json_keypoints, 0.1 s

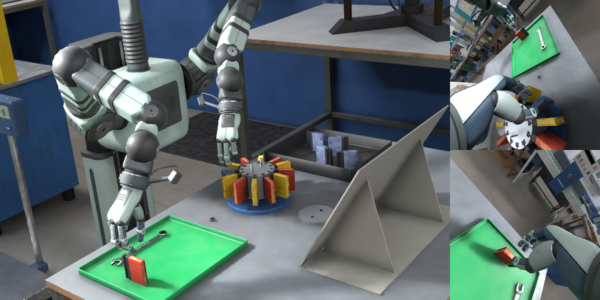R 458 -466 106, 2 11 -99, -4 -99 -11, 21, tips 13 22 104, 20 56 105, 5 56 105, -8 34 56. L 390 -49 125, -5 10 -99, -47 87 11, 25, tips 12 -21 104, 20 -58 105, 5 -58 105, -8 -34 55. Base. Camera 1416 -1276 784, -60 71 -37, 79 61 -9
{"right": {"points": [456.0, -479.3, 225.0, 459.1, -445.2, 108.1, 457.6, -486.2, 103.4], "thumb": [12.6, 22.1, 104.3], "index": [19.7, 56.0, 105.4], "middle": [5.4, 56.0, 105.2], "ring": [-8.0, 33.6, 55.6]}, "left": {"points": [396.0, -61.2, 244.5, 379.7, -29.3, 127.8, 400.9, -68.4, 122.8], "thumb": [12.3, -20.8, 103.9], "index": [20.0, -58.0, 104.8], "middle": [5.1, -58.3, 105.1], "ring": [-8.2, -33.9, 55.3]}, "base": [0.0, 0.0, 0.000]}

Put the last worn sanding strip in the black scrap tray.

{"right": {"points": [456.0, -479.4, 216.7, 458.9, -445.3, 99.9, 457.4, -486.3, 95.2], "thumb": [12.7, 21.9, 104.4], "index": [19.7, 55.9, 105.4], "middle": [5.1, 55.7, 105.1]}, "left": {"points": [396.1, -61.2, 244.5, 379.7, -29.2, 127.8, 401.0, -68.5, 122.7], "thumb": [12.5, -20.9, 103.9], "index": [20.1, -57.4, 104.8], "middle": [5.1, -58.4, 105.1], "ring": [-8.2, -34.1, 54.7]}, "base": [0.1, 0.0, 0.000]}
